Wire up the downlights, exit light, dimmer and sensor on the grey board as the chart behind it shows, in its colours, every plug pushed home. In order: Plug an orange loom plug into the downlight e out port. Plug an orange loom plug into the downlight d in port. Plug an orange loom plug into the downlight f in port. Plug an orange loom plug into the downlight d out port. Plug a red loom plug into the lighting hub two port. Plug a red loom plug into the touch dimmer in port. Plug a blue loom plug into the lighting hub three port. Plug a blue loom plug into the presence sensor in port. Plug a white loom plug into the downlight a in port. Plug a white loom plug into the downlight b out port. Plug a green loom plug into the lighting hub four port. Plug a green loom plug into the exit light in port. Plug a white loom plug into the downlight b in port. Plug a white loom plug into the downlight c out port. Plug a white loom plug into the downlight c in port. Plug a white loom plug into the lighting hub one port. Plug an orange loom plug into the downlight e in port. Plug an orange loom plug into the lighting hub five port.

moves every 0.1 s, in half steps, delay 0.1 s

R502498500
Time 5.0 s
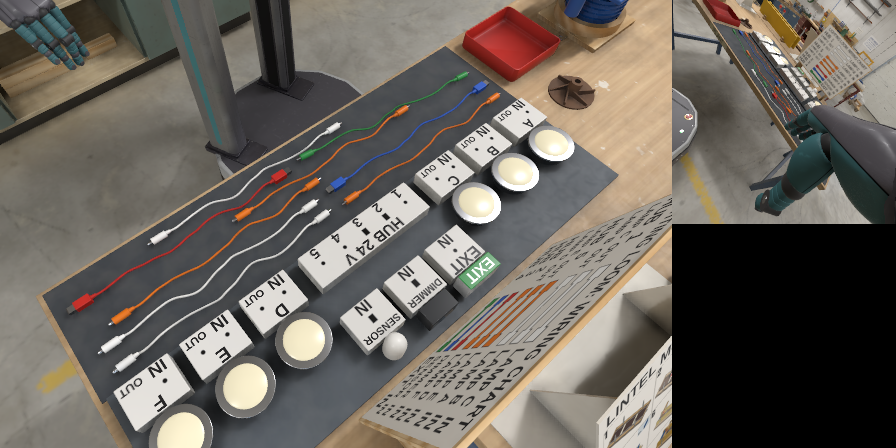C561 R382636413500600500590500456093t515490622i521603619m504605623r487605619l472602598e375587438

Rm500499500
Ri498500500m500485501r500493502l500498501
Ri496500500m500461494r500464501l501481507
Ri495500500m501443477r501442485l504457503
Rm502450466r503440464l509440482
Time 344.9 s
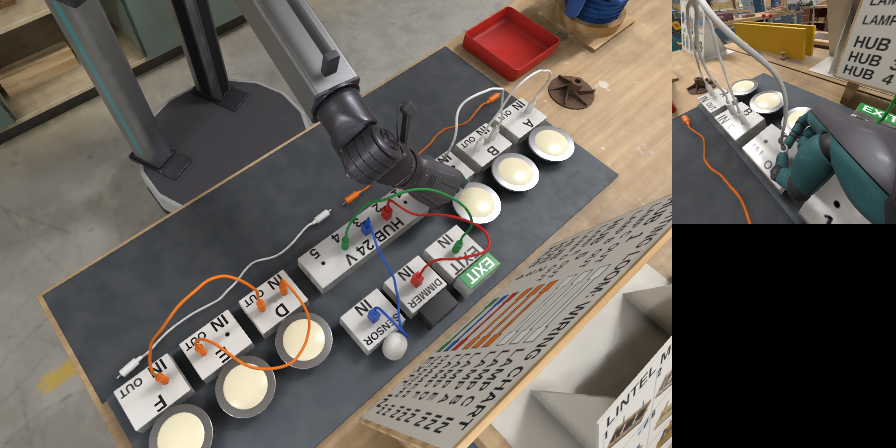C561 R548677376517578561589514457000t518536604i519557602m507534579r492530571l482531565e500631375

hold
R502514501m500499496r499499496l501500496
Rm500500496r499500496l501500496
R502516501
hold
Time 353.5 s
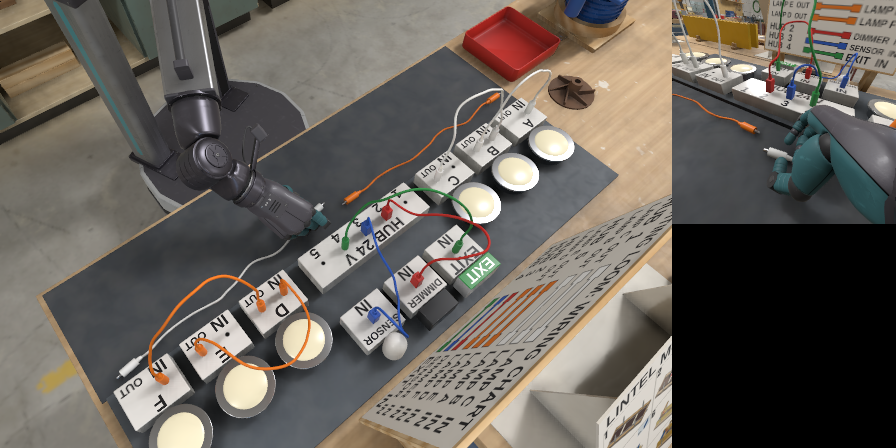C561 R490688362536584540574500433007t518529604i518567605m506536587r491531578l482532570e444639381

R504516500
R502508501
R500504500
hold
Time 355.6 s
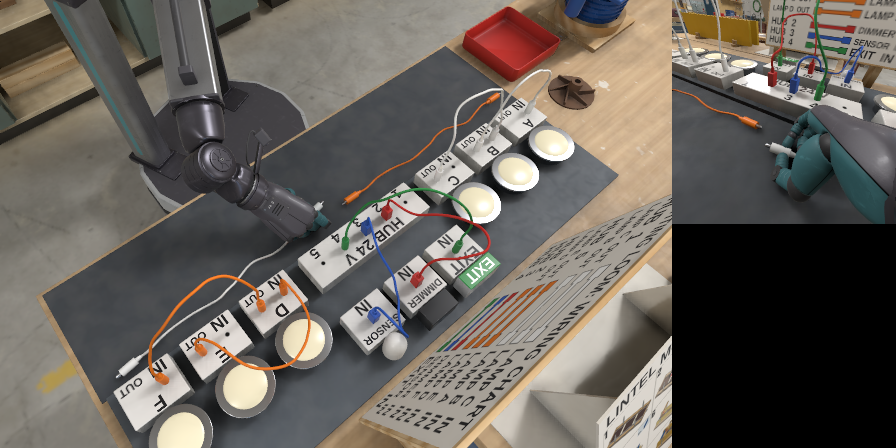C561 R491691363536585540574500433000t518536604i519558603m507533579r491529572l484531562e445642382

Rt501508495i502491495m500499496r500499496
Rt501509495m500499496r500499496l500501498
Rt501508495m500500496r500500496
Rl500501499
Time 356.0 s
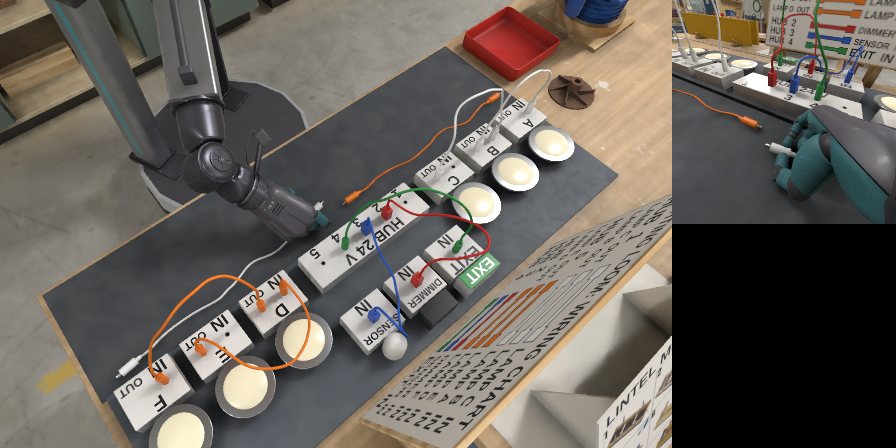C561 R491691363536585540574500433000t518536604i520558604m507532573r492528567l483531557e445642382

Rm500500497r500500497
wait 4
Rm500501500r500501498l501499504
hold
Rl501499504
Rl502500504
Rl502500504
Rl502500504
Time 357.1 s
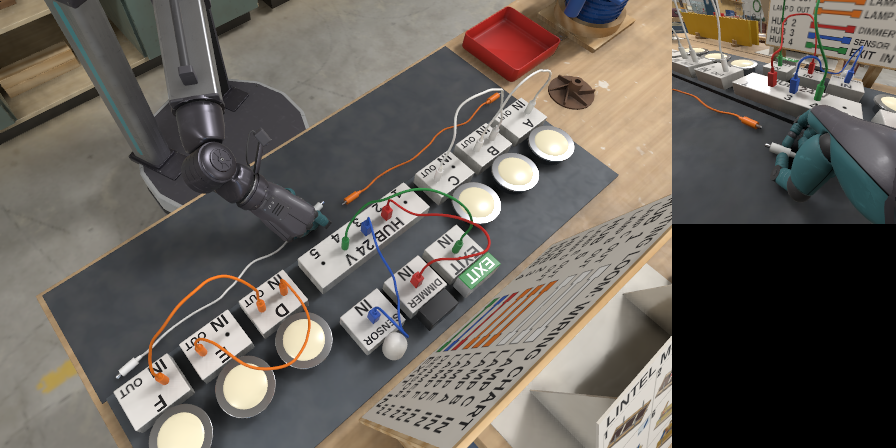C561 R491691363536585540574500433000t518536604i520558604m507533570r492529566l483530559e445642382

hold
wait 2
R503498499
R503494499
R500488500
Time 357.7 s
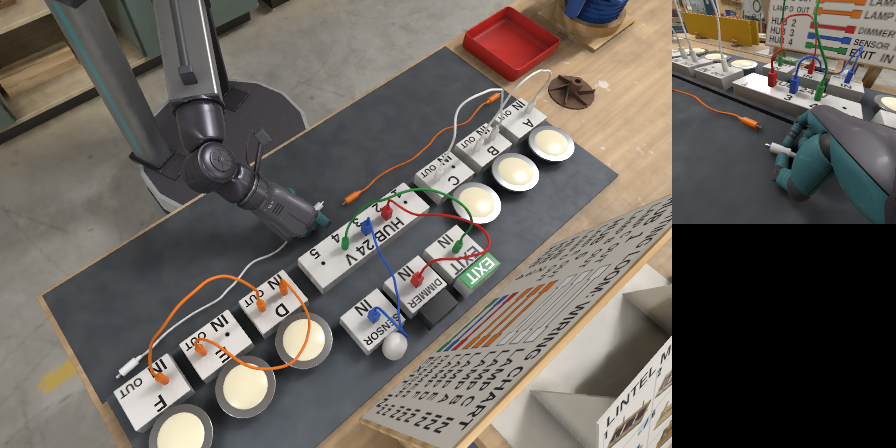C561 R491691363536585540574500433000t518536604i520558604m507533570r492529566l483529561e445642382

R500482500
R503472499496500502500
R503462502495500504500
R510450514492500509500
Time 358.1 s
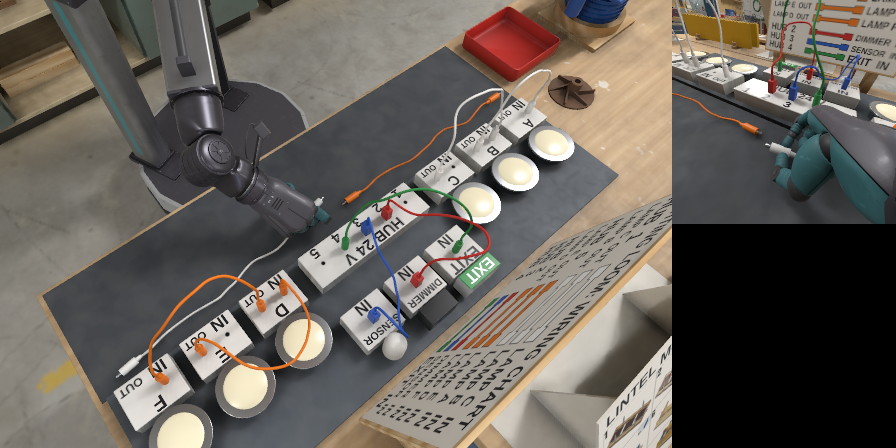C561 R491686363535586538574500433000t518536604i520558604m507533570r492529566l483529561e445638382

R522442530487502513500
R538452556482502517500
R554470580480502521500
R564486591479502522500
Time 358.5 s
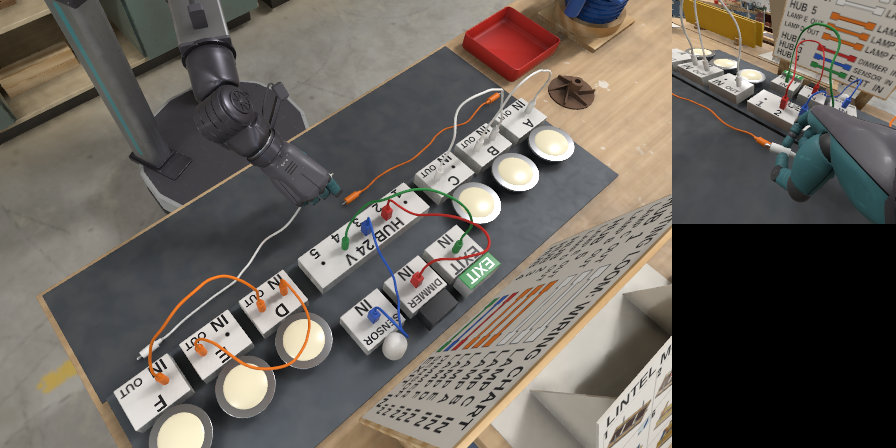C561 R495676369527591530573501432000t518536604i520558604m507533570r492529566l483529561e451626393

R564490594477502521500
R564492594477502521500
R564492594479502522500
R564494591480502521500
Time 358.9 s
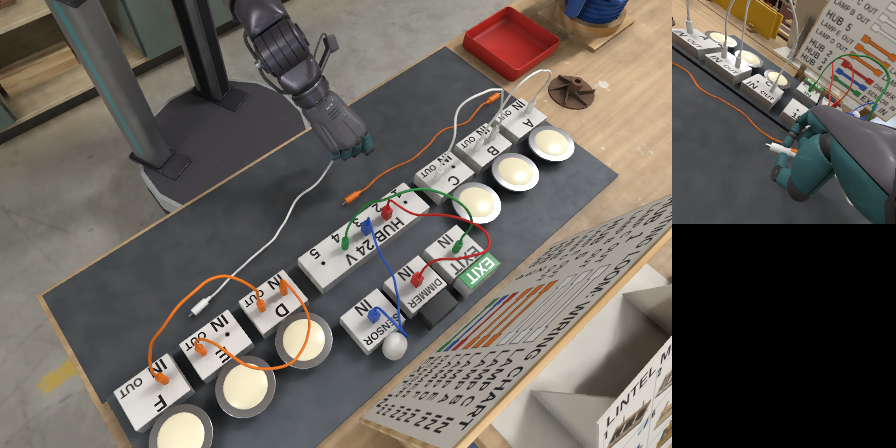C561 R509674391510599512571502430000t518536604i520558603m507533570r492529566l483529561e467619419

R563494593480500521500
R563494593480500521500
R563494593480502521500
R561496592480502521500
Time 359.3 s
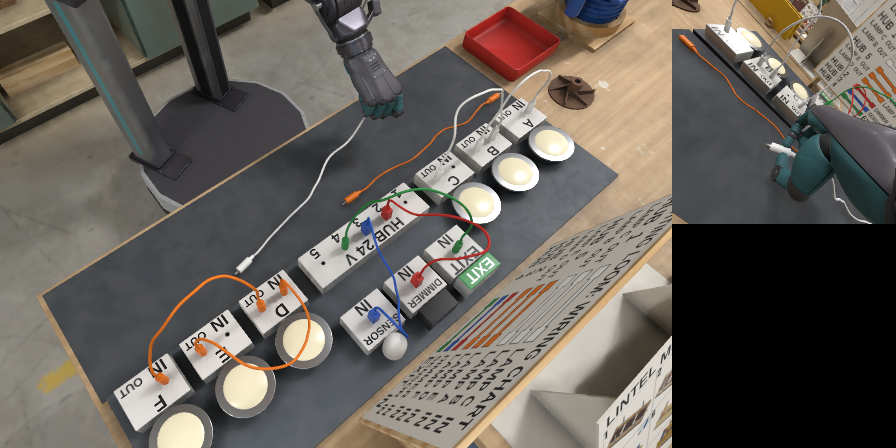C561 R522672410494600497570502429000t518536604i520558604m507533570r492529566l483529561e483616443

R562496590480502521500
R563496593479502522500
R561496587481502523500
R552496565480502525500
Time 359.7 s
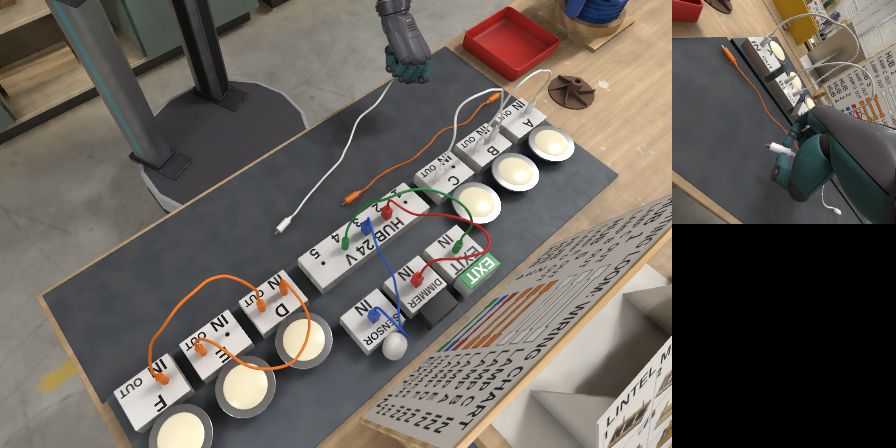C561 R534671430478596481569502427000t518536604i520558604m507533570r492529566l483529561e500616465

R537492532477502526500
R509488477476502523500
R486488428479502522500
R477488404479502522500
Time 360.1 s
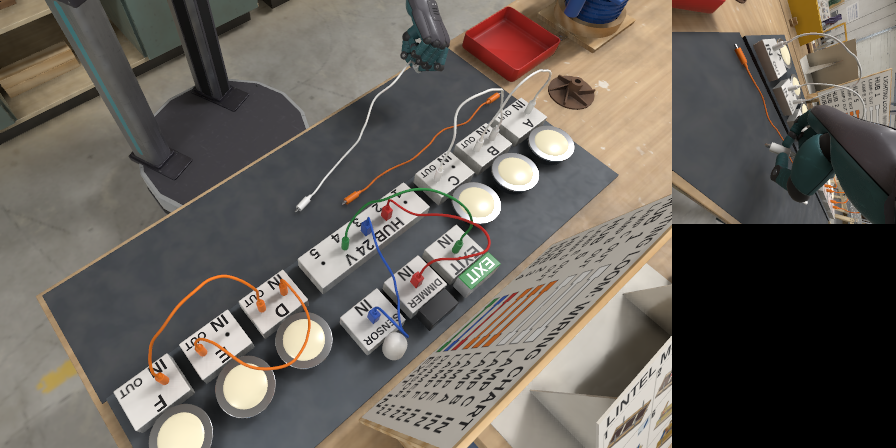C561 R540669433463587468567501426000t518536604i520558604m507533570r492529566l483529561e514618476

R486488397479502522500
R508488397479502522500
R531490401477502521500
R547490405477502521500
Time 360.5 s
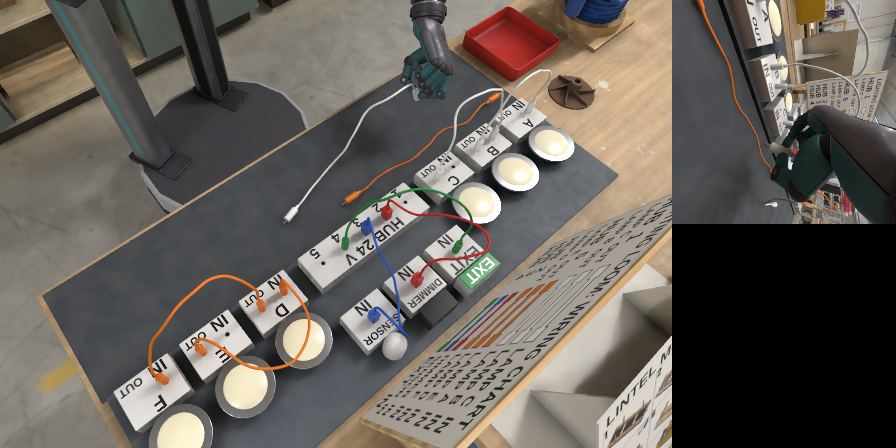C561 R538665410447572455565501424000t518536604i520558604m507533570r492529566l483529561e520620463

R557492408479502522500
R559498409480500521500
R553508415480500518500
R542522432483500516500
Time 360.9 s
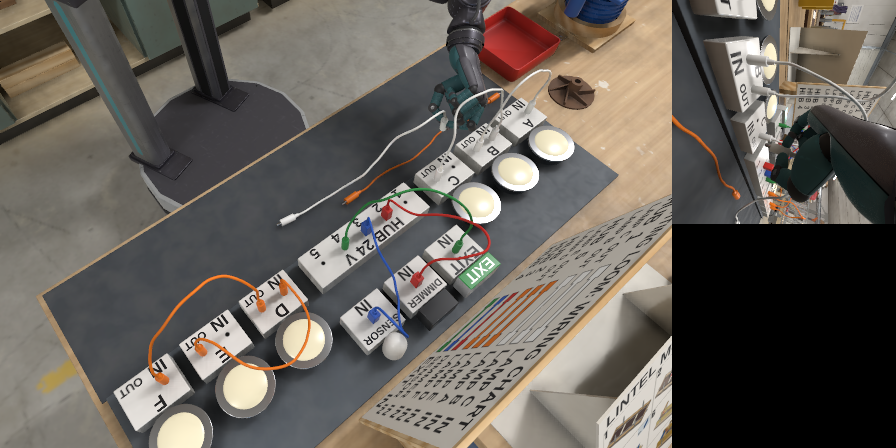C561 R549663390436556447564500423000t518536604i520558604m507533570r492529566l483529561e538626449

R532532449488500512500
R516532470494500506500
R507528485
R501516494
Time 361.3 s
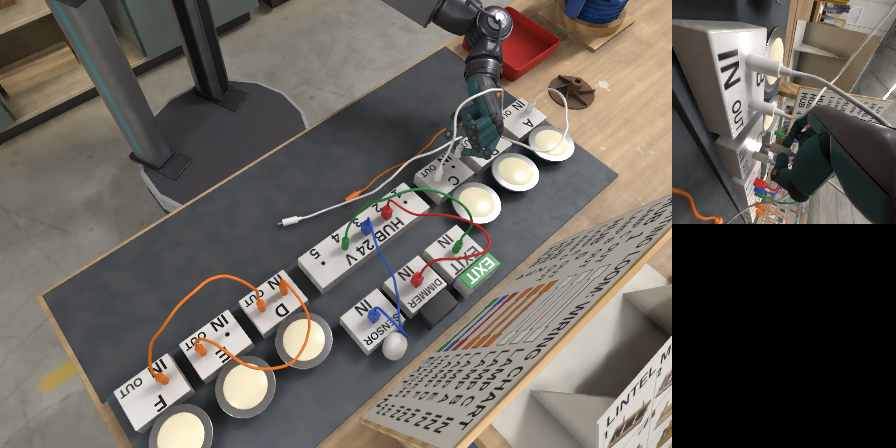C561 R555669381432547444563499423000t518536604i520558604m507533570r492529566l483529561e548635441

R499506497497500501500
hold
hold
hold
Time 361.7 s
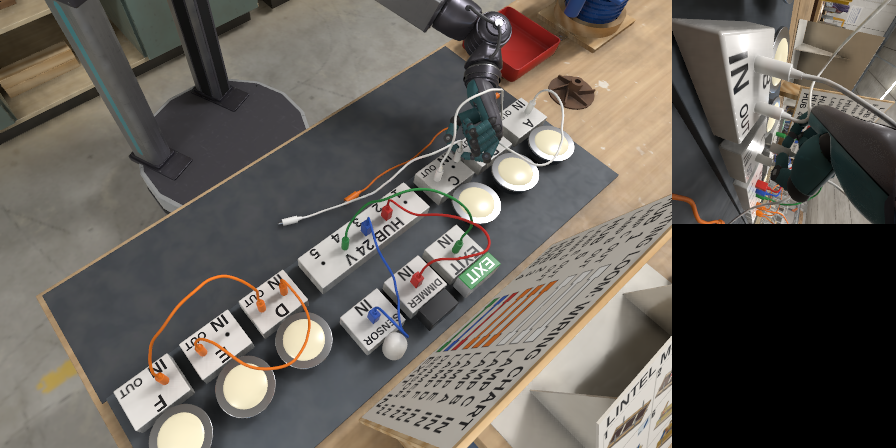C561 R555670381432546443563498423000t518536604i520558604m507533570r492529566l483529561e549637440

hold
hold
R499502497
hold
R498500499
R498500499
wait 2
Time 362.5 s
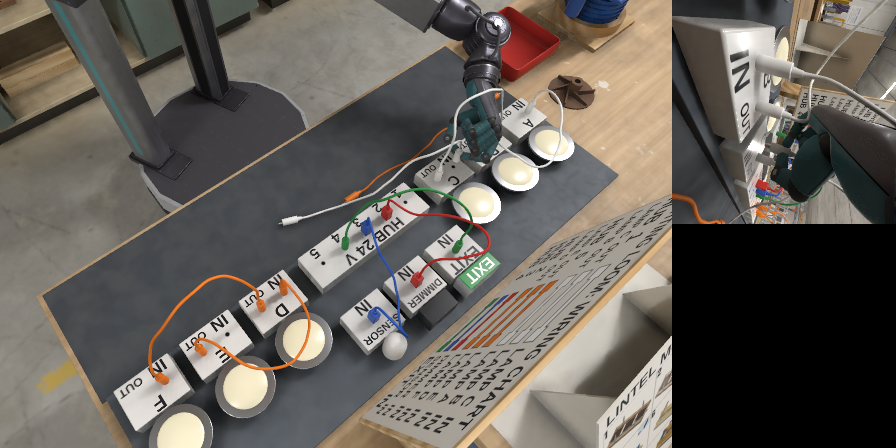C561 R554670381432546443563498423000t518536604i520558604m507533570r492529566l483529561e548638440

hold
R500504500
R502508501499498502500
R502510501
R501508503497500501500
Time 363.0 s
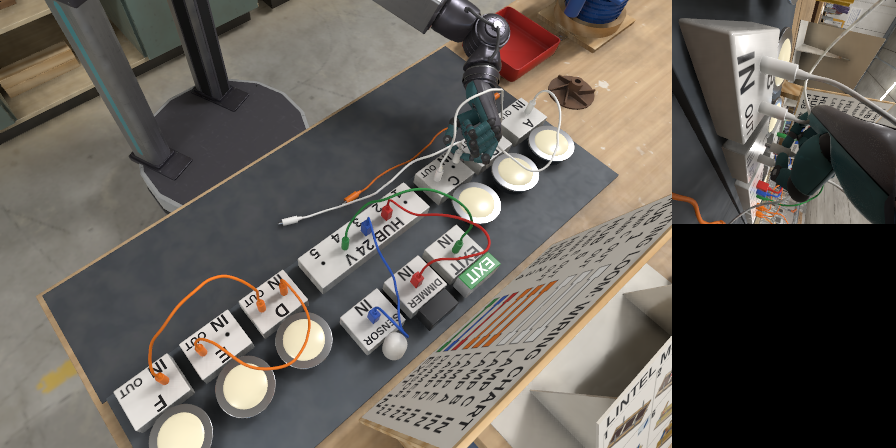C561 R555671381432545442564498423000t518536604i520558604m507533570r492529566l483529561e548638441

R502506501
R500506500
R498508499
R498508499
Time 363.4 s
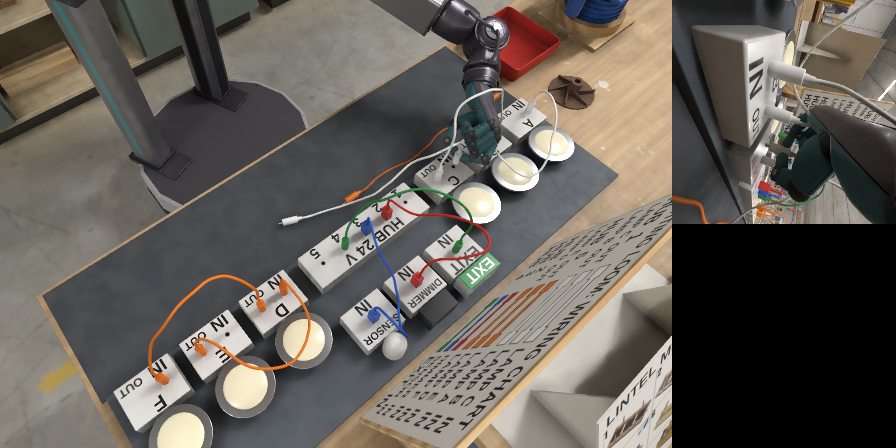C561 R555673381432545442563497423000t518536604i520558604m507533570r492529566l483529561e549640441

R501508498
R501508498
hold
R498506499
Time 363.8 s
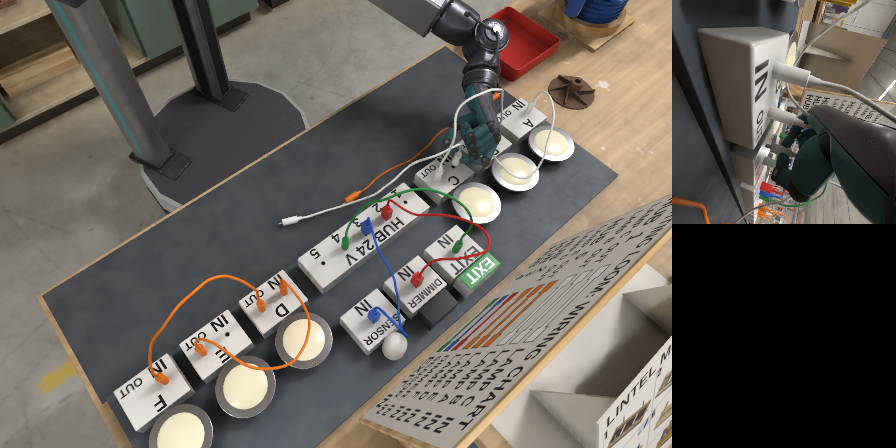C561 R555674381432545442563497423000t517536604i520558604m507533570r492529566l483529561e549641441

hold
hold
R499502497
R499496497
R498492499
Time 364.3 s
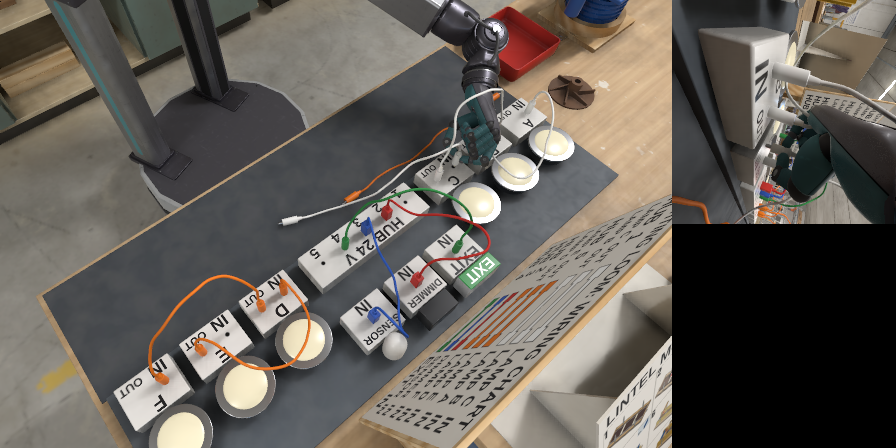C561 R555674381432545443563497423000t517536604i520558604m507533570r492529566l483529561e549641441

R498490499
hold
hold
R501500498
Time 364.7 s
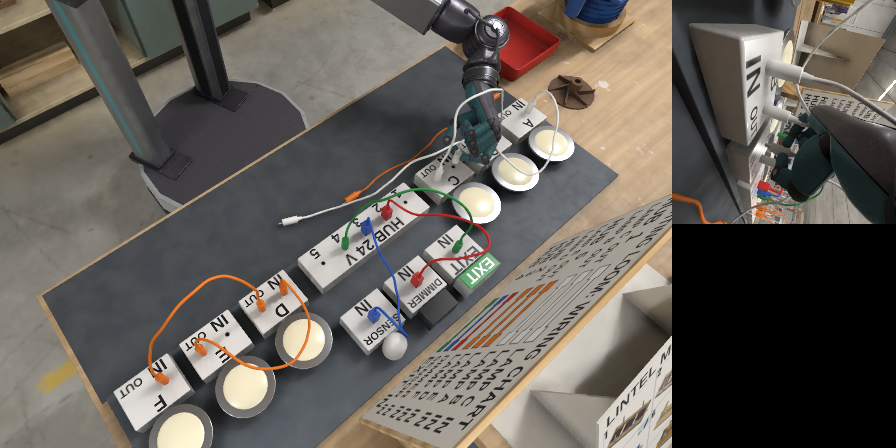C561 R555672381432545442564497423000t518536604i520558604m507533570r492529566l483529561e548640441

hold
hold
hold
hold
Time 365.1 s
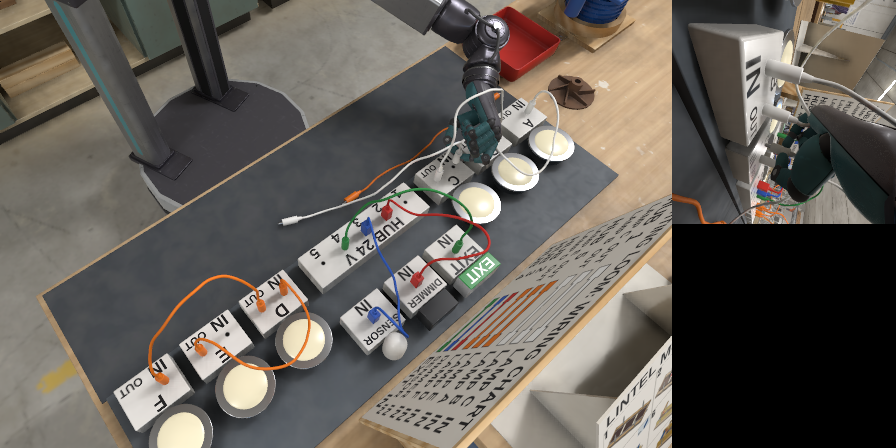C561 R555672381432545442564497423000t518536604i520558604m507533570r492529566l483529561e549640441

R501502503497500501500
R501502506
R502504504497500501500
R502506501
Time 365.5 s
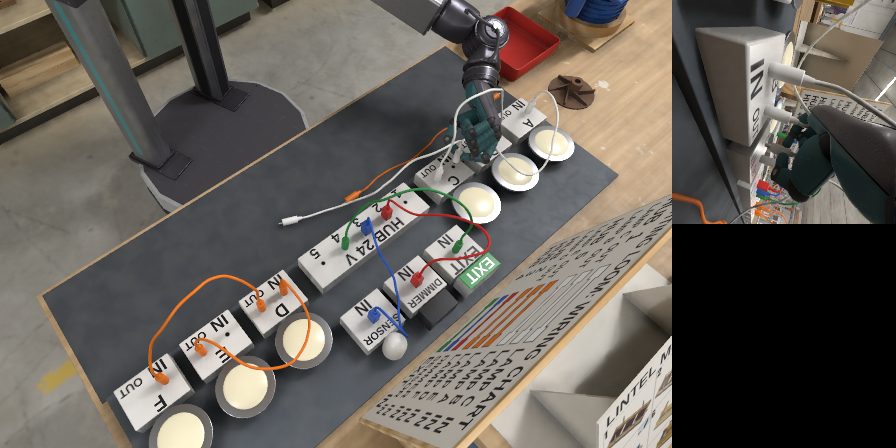C561 R555672382432544442564496423000t518536604i520558604m507533570r492529566l483529561e549640442

R500508500
R500508500
R499508497
R499508497
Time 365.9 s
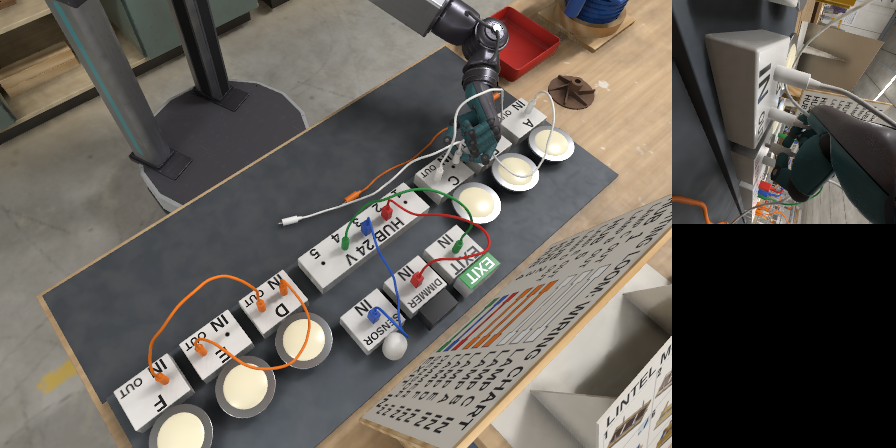C561 R555673382432544441563496423000t518536604i520558604m507533570r492529566l483529561e549642442

hold
hold
hold
R498502499
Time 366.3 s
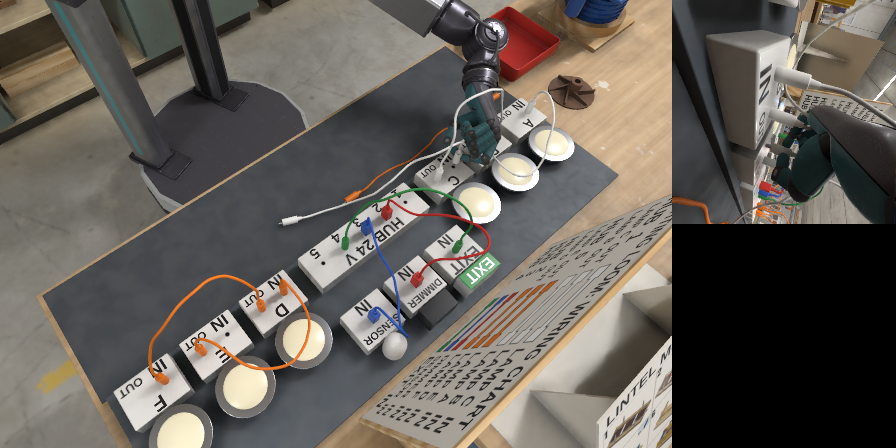C561 R555674382432544441563496423000t517536604i520558604m507533570r492529566l483529561e549642442

R498498499
R499494497
R499490497
hold
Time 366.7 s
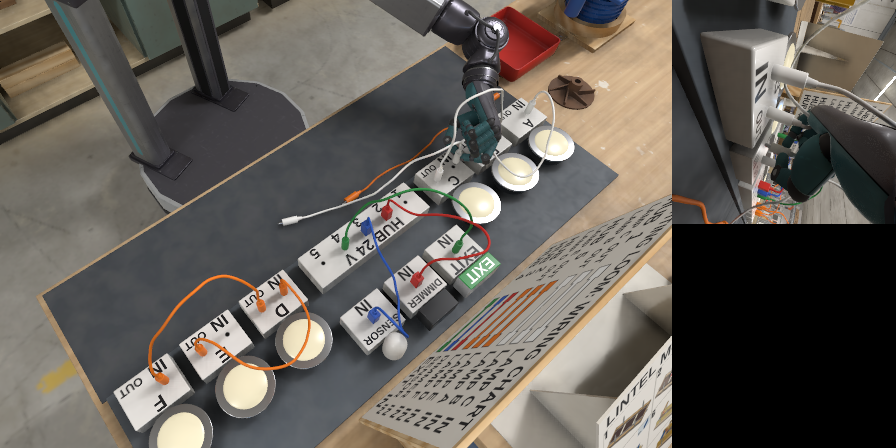C561 R555673382432544441563496423000t518536604i520558604m507533570r492529566l483529561e549641442

R500496500
hold
hold
hold
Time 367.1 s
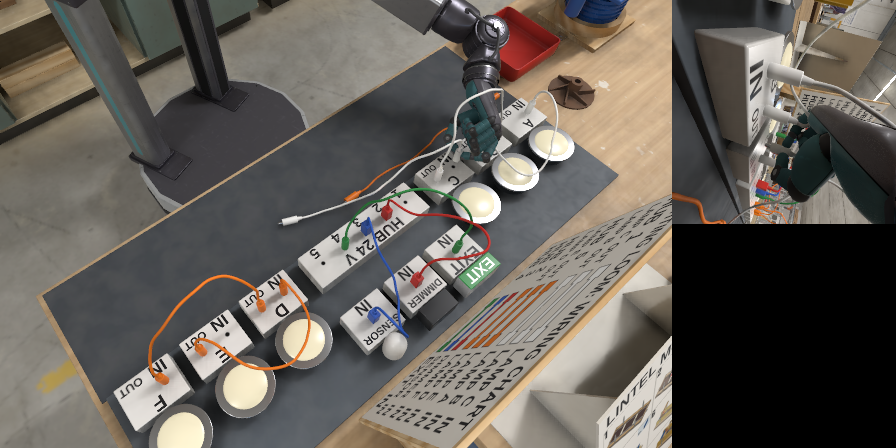C561 R555672382432543441564496423000t518536604i520558604m507533570r492529566l483529561e549640442

R499502494
R498504492
R497504489499500502500
R498502492
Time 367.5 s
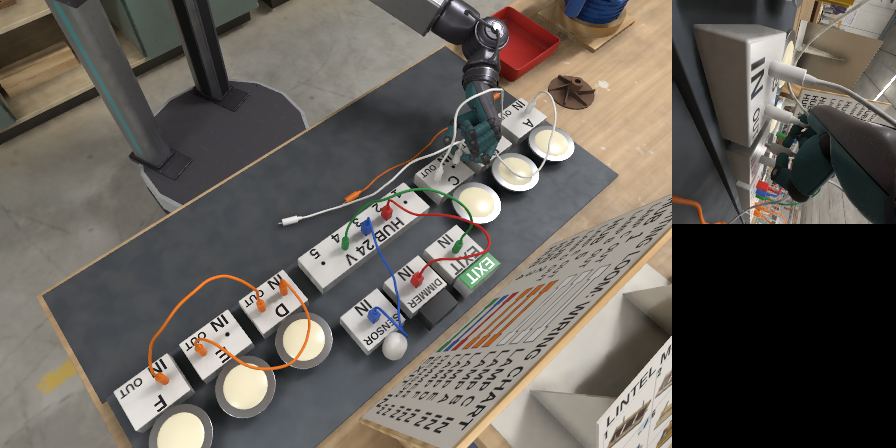C561 R555672381432543441564496423000t518536604i520558604m507533570r492529566l483529561e549641442

R499504494
R499506497
R499506497
R498508499
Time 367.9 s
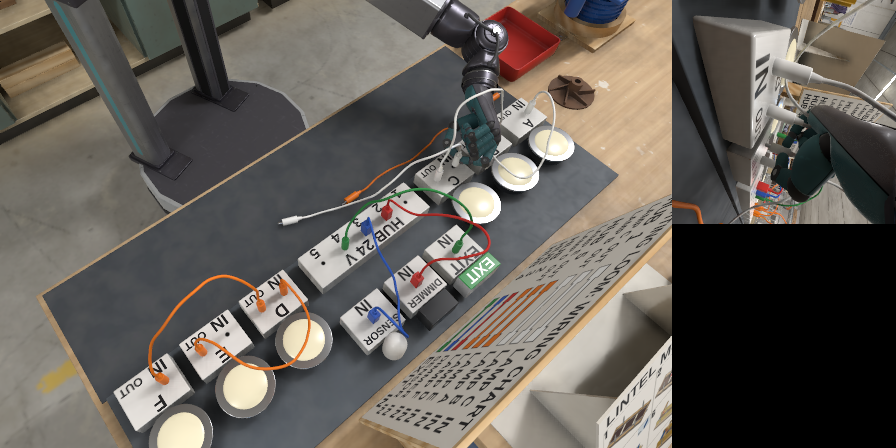C561 R555673380431543441564496423000t518536604i520558604m507533570r492529566l483529561e549642441

R500508500
R500508500
hold
R499506497
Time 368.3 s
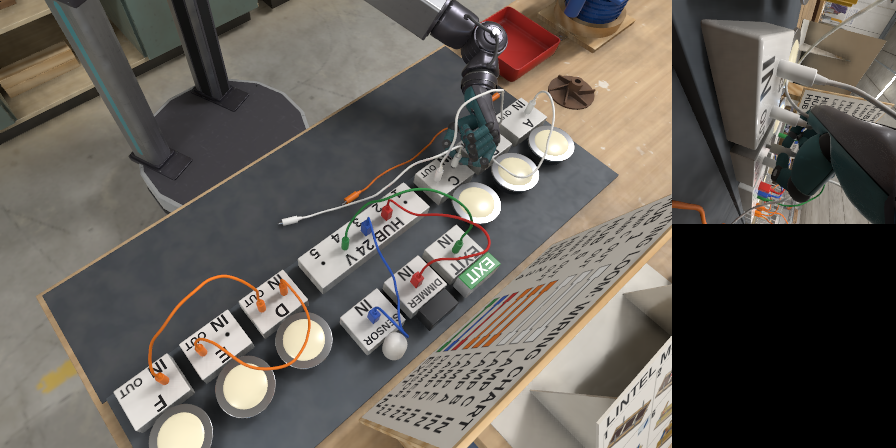C561 R555674380431543441564496423000t517536604i520558604m507533570r492529566l483529561e549642441

hold
hold
R499500497
R499494497
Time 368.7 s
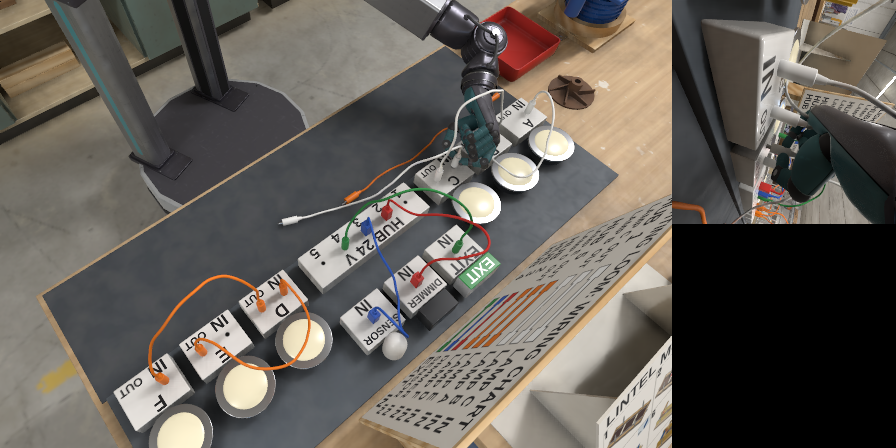C561 R555674380431543441564496423000t517536605i520558604m507533570r492529566l483529561e549643441

R501492498
R501490498
hold
hold
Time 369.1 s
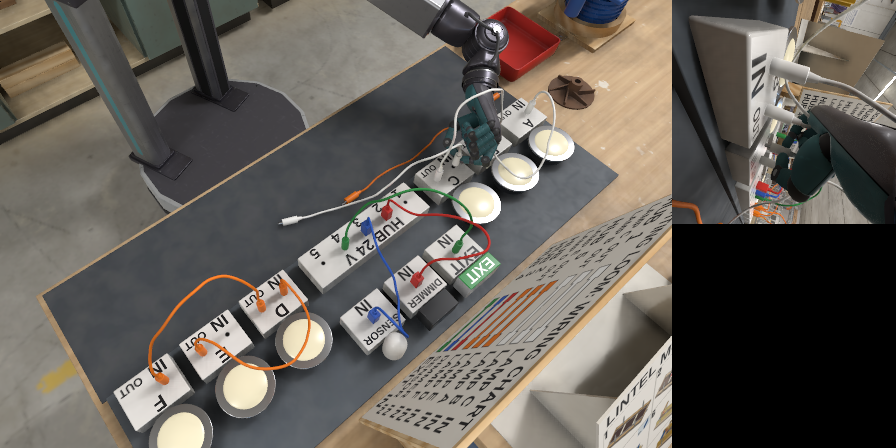C561 R555672380431543441564496423000t518536605i520558604m507533570r492529566l483529561e549641441

hold
R503498499501500498500
R504498500502500497500
R504500500
R501504498
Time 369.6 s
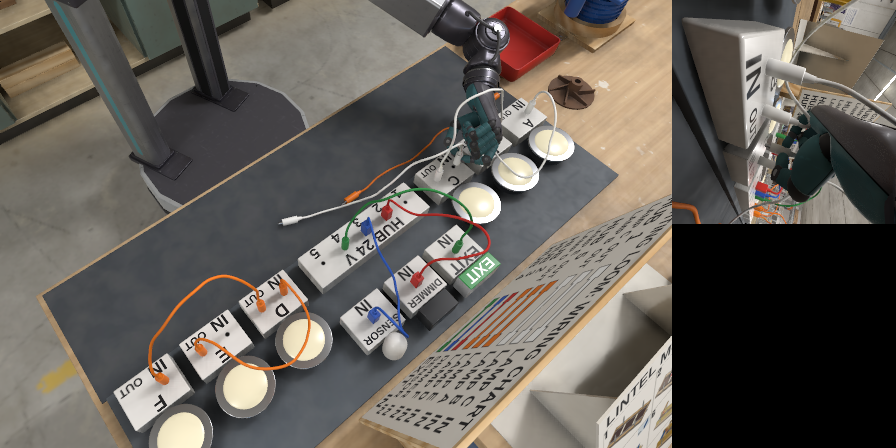C561 R555672380432544441564496423000t518536605i520558604m507533570r492529566l483529561e549640441

R501506498
R500508500
R500508500
R499506497
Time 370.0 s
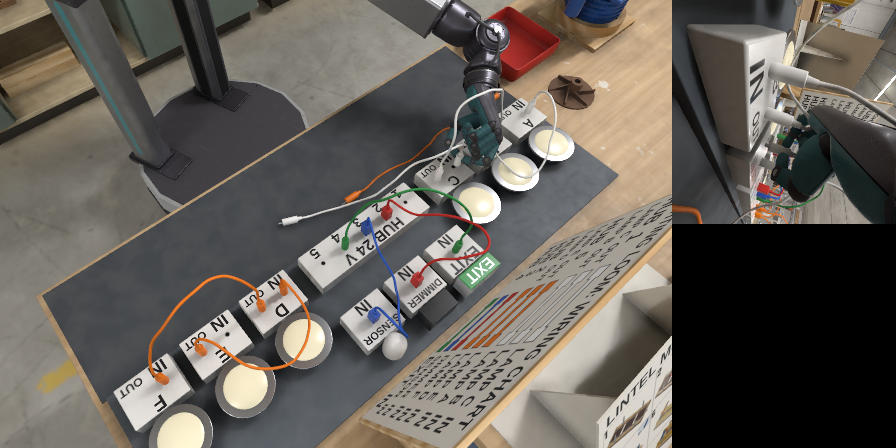C561 R555673380432544441564496423000t518536605i520558604m507533570r492529566l483529561e549641441

hold
hold
R500504500
hold
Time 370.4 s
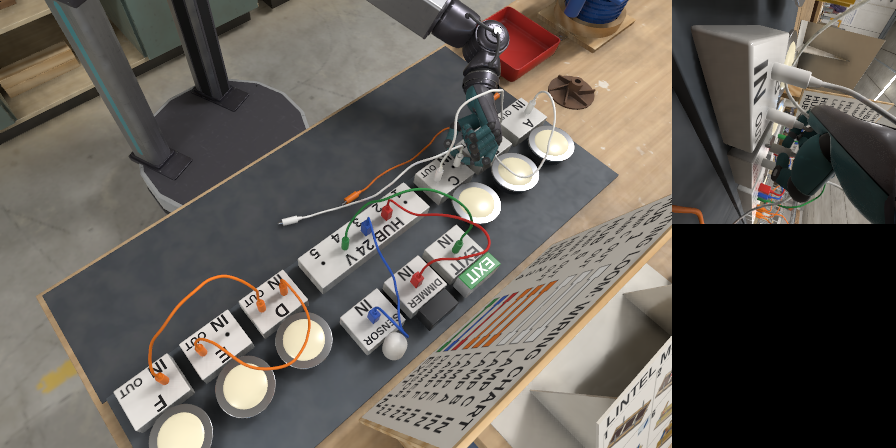C561 R555673380432544441564496423000t517536604i520558604m507533570r492529566l483529561e549642441

hold
R499504497
Rt500502499i499499500m500504517r499502511l499503510
R497508498t501507496i500495497m500503514r499502509l499503508
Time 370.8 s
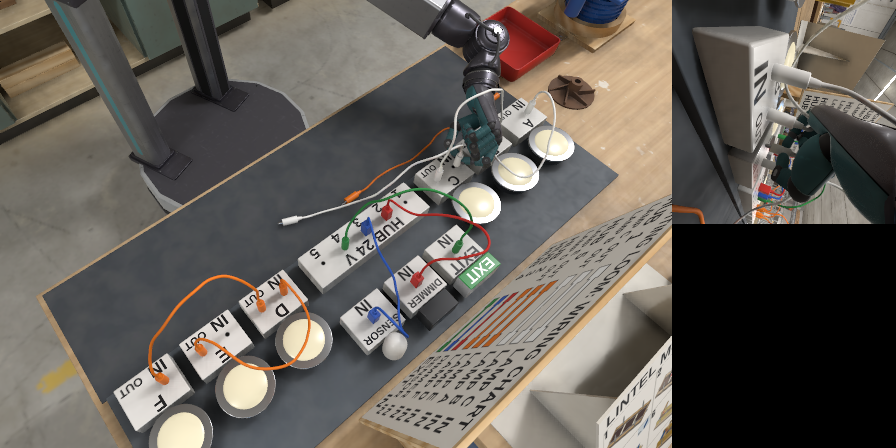C561 R555674380432544441564496423000t517536604i520558604m507533570r492529566l483529561e549642441

R494512499t502512493i502489493m500501506r499501503l500502503
R494514499t503517490i503484489m500499496r500499496l502500496
R497514498t504518488i504483488
R497516498t504520487i504482487m500499496r500499496l502500496
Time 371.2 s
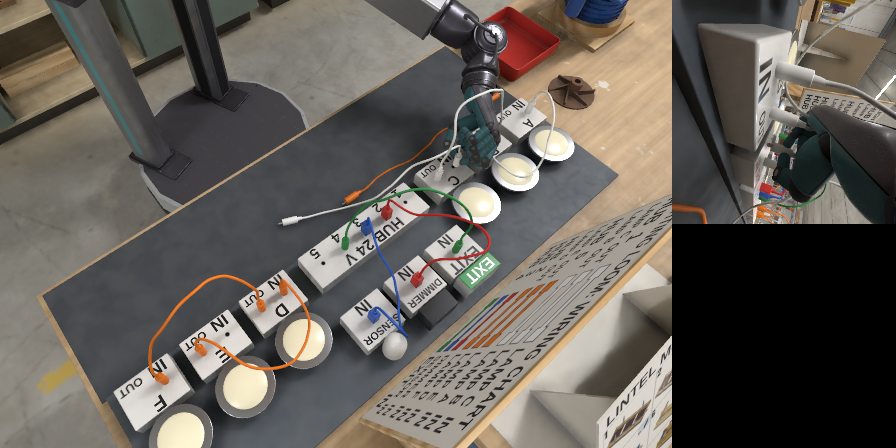C561 R555674380432544441564495423000t516537604i519558603m507534581r492530573l482531566e549642441

R497516498i504483488m500499496r500499496l501500496
R497518498m500499496r500499496l501500496
Rm500499496r500499496l501500496
Rm500499496r500500496
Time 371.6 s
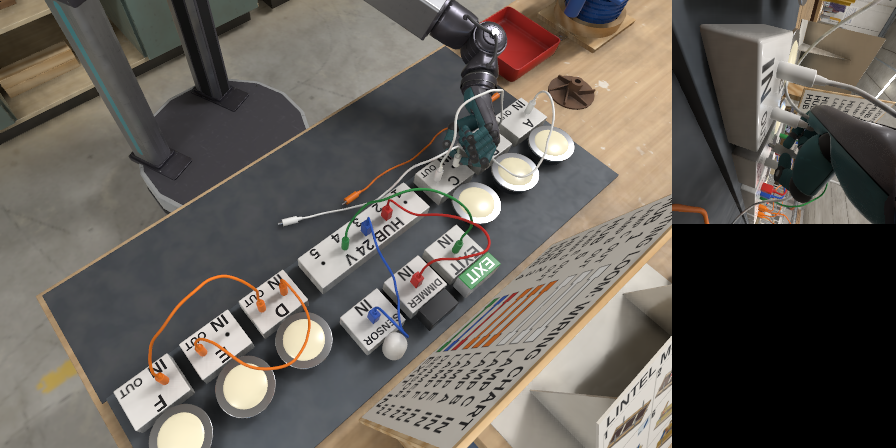C561 R555675380432545442563495423000t515537604i519557602m507533576r492529568l483531560e549643441

Rm500499496r500500496
hold
R498514499
hold
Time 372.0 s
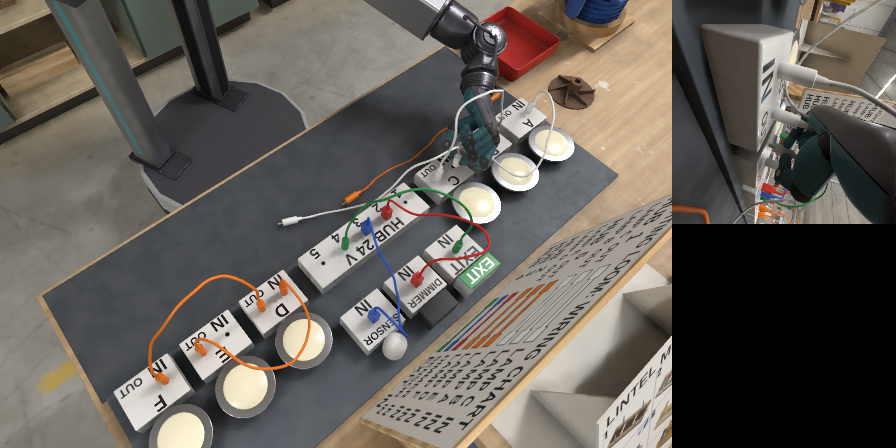C561 R555675380432545442563495423000t514538604i519557603m507532571r492528565l483531557e549643441

R497512498
hold
hold
R499502497500500500500
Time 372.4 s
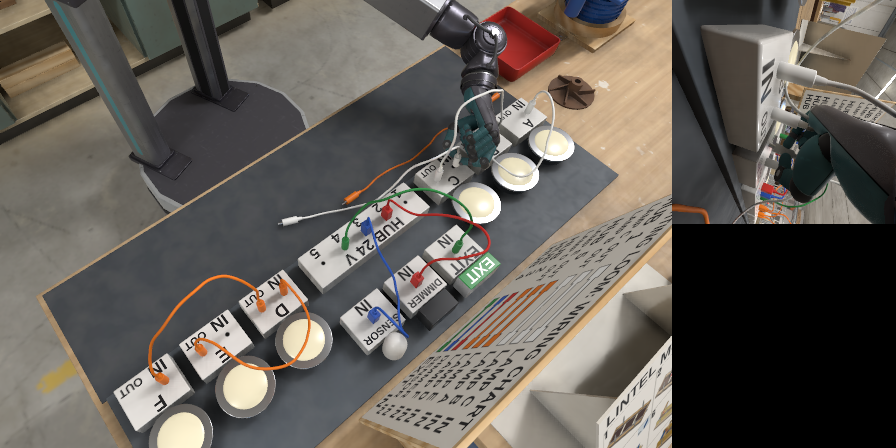C561 R555675380432545442563495423000t514538604i519557603m507532571r492528565l483531557e549643441

R499500497501500503500
R497498498
R497494498
R498494499t504518487i504485489m500500499r499501498
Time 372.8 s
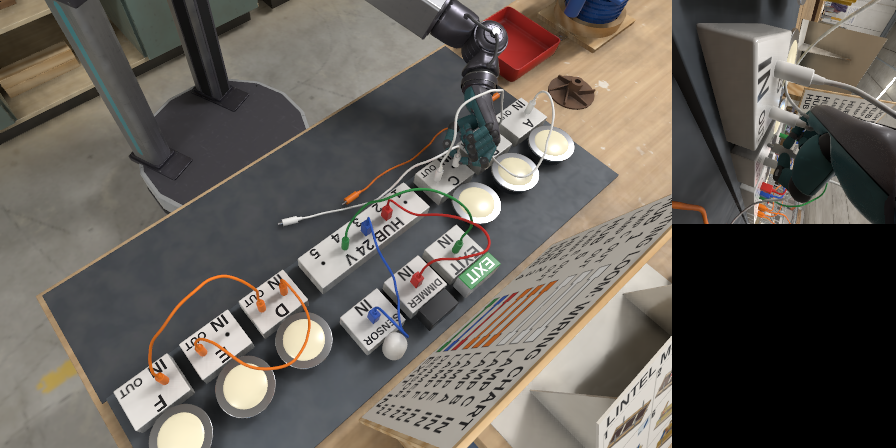C561 R555674380432545442563496423000t516537604i519557603m507532571r492528565l483531557e549642441

Rt503514491i502489493r500500497l500500499
Rt502510494i501492496m500500499
R499500497i501492496
hold
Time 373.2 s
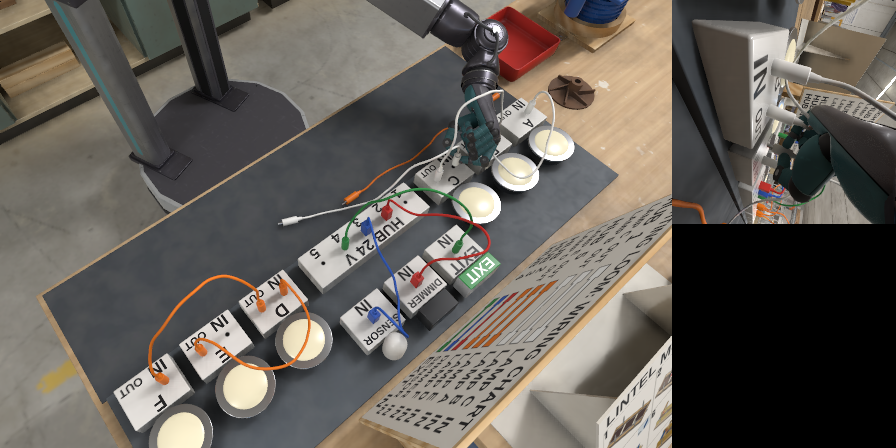C561 R555673380432544442563496423000t516537604i519557603m507532570r492528563l483531556e549641441

Rr499501500l501500501
hold
R499500502494498501500
R498500503491498504500
R498500503491498504500
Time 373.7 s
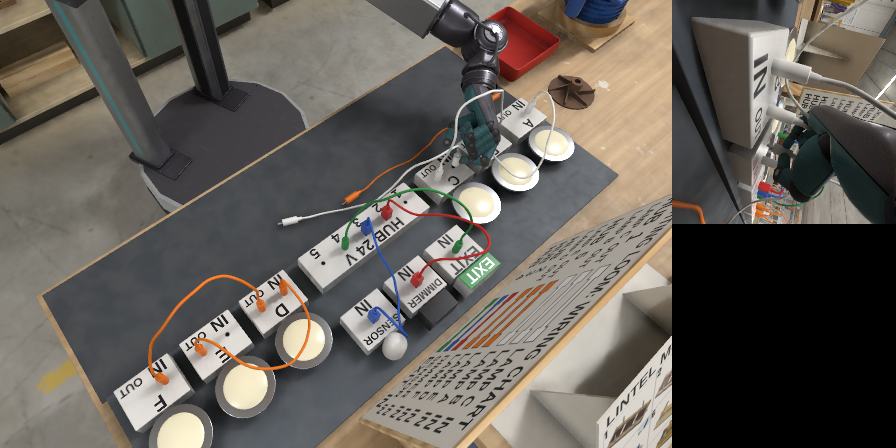C561 R554673380432543441564495423000t516537604i519557603m507532570r492529564l483531556e548642441

R496500502493498503500t502512492i502490493
R496504502t503514491i503488492
R499506502t503515490i502486491
R500508500t503517488i501485490
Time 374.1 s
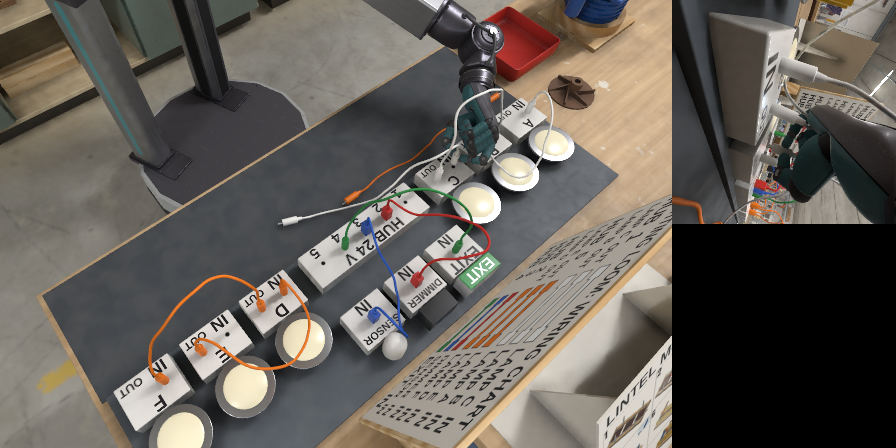C561 R554673381432539439564493424000t516537604i521557603m507532570r492529564l483531556e548644443

R499510497t504519486i504484488
R499510497t504520485i504483487
R498508499
Ri504483487
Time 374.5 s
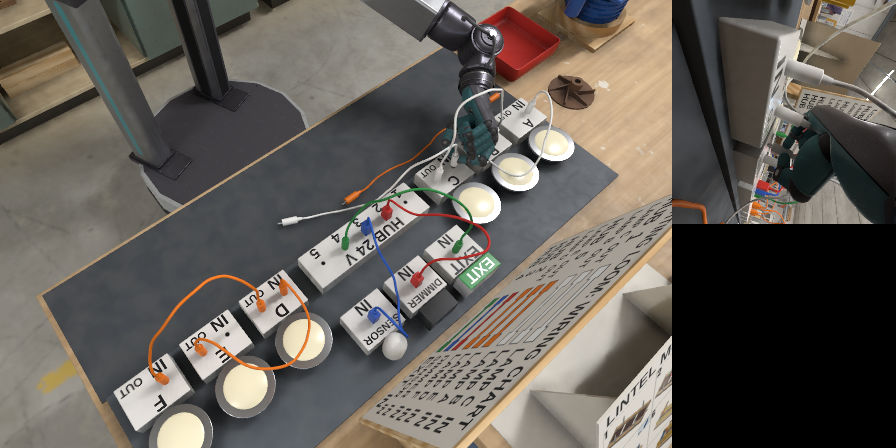C561 R554674381432539439564493424000t516537604i519557603m507532569r492529564l483531556e548645442

R500506500
hold
hold
R498500499
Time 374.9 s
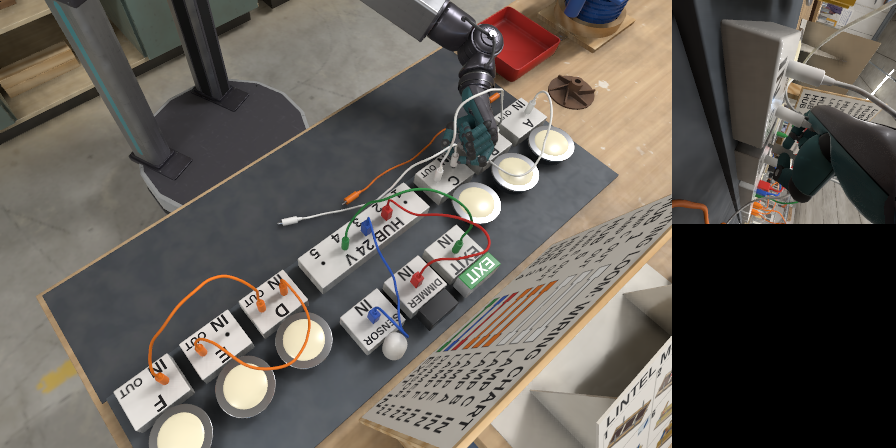C561 R554674381432540439564493424000t516537605i519557603m507532569r492529564l483531556e548645443

R498496499
R500492500
R500490500
hold
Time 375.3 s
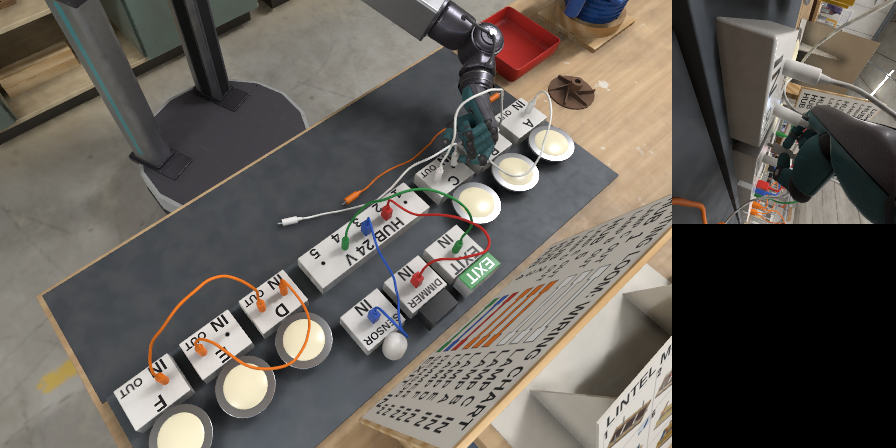C561 R554673381432540439564493424000t516537605i519557603m507532569r492529564l483531556e548644443

Rt502518487i503484489
R499500497t502514491i503488492r500500498l501500500
Rt501509494i501492495
hold
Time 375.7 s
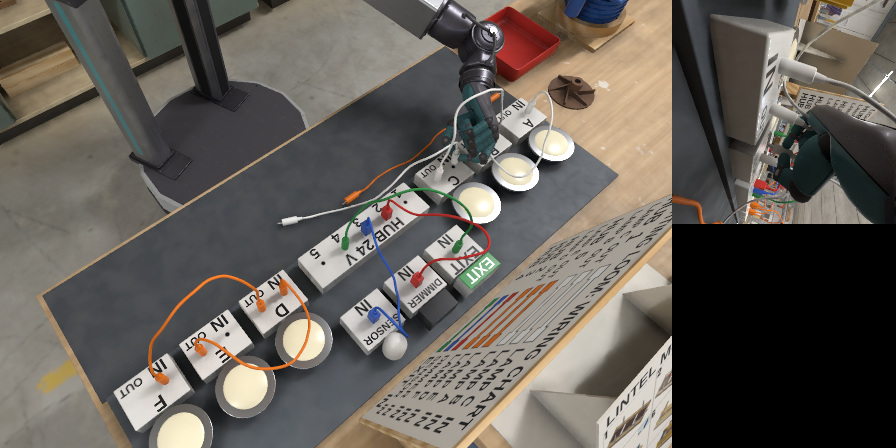C561 R554672381432539438564493424000t515537605i519557603m507532569r492529564l483531556e548644443

hold
R504502505502496508500r500500499
R507502507502494515500
R507504507503494514500
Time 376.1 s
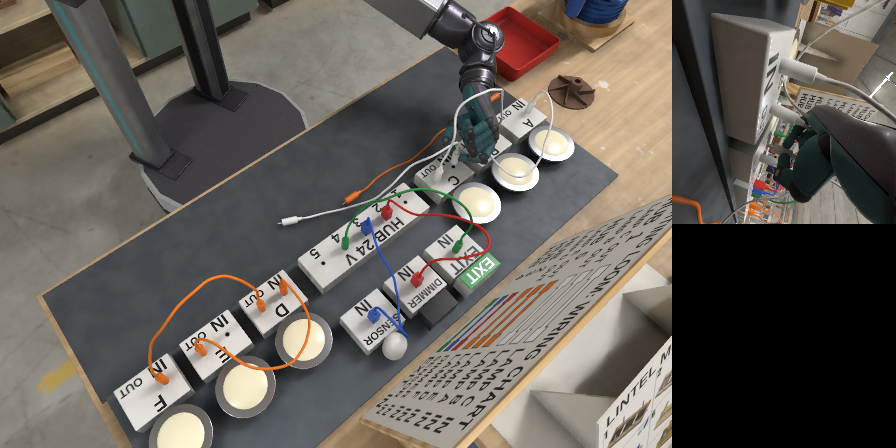C561 R554672381431538438565495424000t515537605i519557603m507532569r492529563l483531556e548644443

R506504506503494511500
R505504503
R502506501501498503500t501510493i502490494l500500501
R500508500t502512492i503489493
